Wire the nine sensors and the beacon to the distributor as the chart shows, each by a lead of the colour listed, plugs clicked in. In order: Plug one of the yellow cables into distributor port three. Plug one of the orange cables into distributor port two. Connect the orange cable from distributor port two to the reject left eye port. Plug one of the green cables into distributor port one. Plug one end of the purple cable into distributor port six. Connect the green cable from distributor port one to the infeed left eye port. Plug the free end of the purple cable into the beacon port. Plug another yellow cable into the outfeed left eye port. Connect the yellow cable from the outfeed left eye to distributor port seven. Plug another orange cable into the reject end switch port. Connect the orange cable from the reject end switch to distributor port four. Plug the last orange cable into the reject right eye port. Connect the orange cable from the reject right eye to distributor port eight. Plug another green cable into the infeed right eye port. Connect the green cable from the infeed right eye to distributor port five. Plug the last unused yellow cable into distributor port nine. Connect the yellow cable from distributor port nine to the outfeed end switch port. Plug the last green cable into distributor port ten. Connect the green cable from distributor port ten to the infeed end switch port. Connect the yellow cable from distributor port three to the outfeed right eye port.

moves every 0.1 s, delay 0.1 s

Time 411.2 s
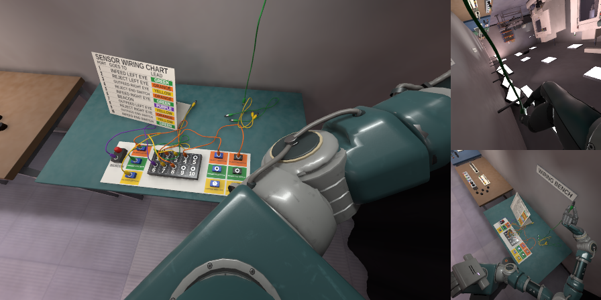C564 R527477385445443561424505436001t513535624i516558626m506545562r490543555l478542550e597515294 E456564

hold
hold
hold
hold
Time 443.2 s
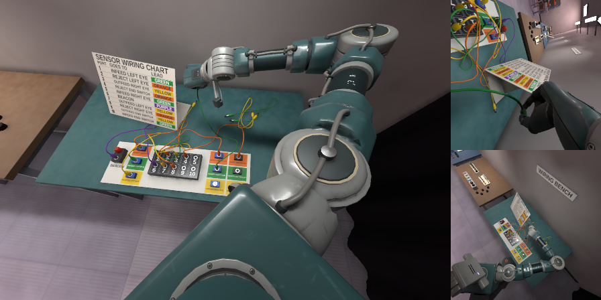C564 R472615375499585553400498500002t513534624i516558625m507545563r490543556l478542551e574554334 E456564

R498514463473507499500t504522491i504479491
R497513465472505500500t504525491i504477490
R494512466472504501500t504526490i505476489
R492512466472503502500
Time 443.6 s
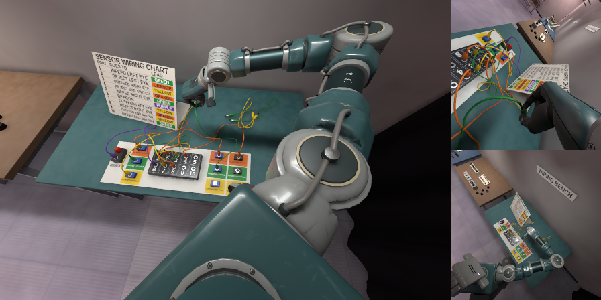C564 R471622358503599515400502510002t513534624i516558625m507545563r490543556l478542551e572554336 E456564

R489513465472502503500t504522492i503479491
R487514464472501504500t504519493i503482493
R486519463473500504500t503511496i502489496
R486525464475500505500t504514496i502487495
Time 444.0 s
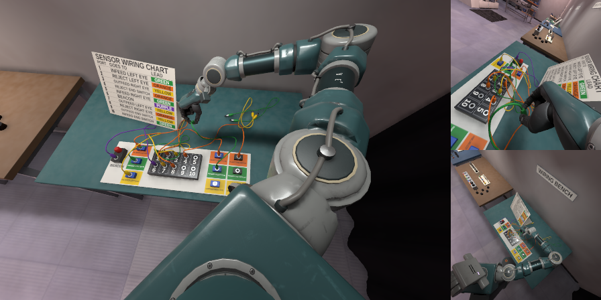C564 R466628341499596473401503512001t512535624i516558625m507545563r490543556l478542551e567557338 E456564

R489530471479500504500t503511497i502489496
R493533480484500503500t503513496i502488496
R497530489489500502500t503512496i501489496
R499523495493500501500t503513496i501488496
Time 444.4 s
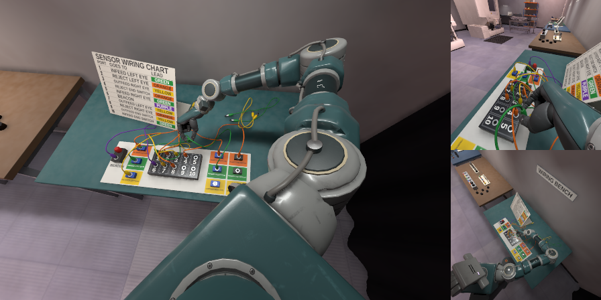C564 R461641328494583444401501511002t513534624i516558625m507545563r490543556l478542551e560566340 E456564

R500512498497500501500t503512496i501489496e495508500
Re498500501
hold
R500499498500501500500
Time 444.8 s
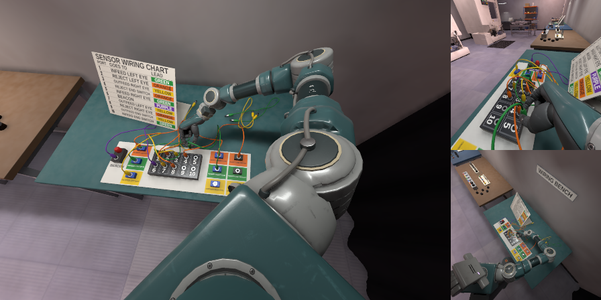C564 R461647327493579439401500511002t513534624i516558625m507545563r490543556l478542551e558570340 E456564

hold
hold
hold
hold
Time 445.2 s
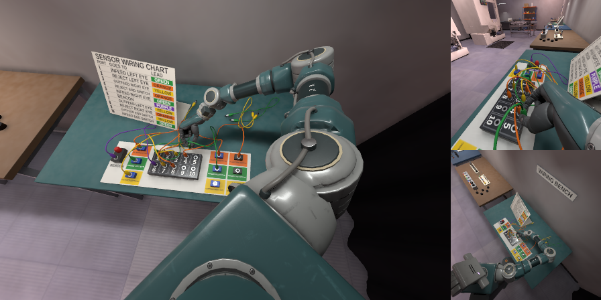C564 R461647327493579439401500512002t513534624i516558625m507545563r490543556l478542551e558570340 E456564

hold
R501500499
hold
hold
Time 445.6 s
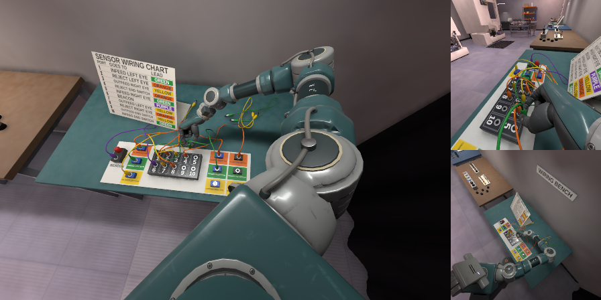C564 R461647327493579439401500512002t513534624i516558625m507545563r490543556l478542551e558570340 E456564

hold
hold
hold
R503501492
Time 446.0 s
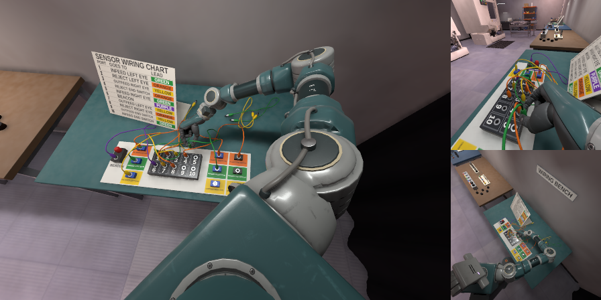C564 R461647327493579439401500512002t513534624i516558625m507545563r490543556l478542551e558570340 E456564

R506502486
R508503484
R508504485
R506507488
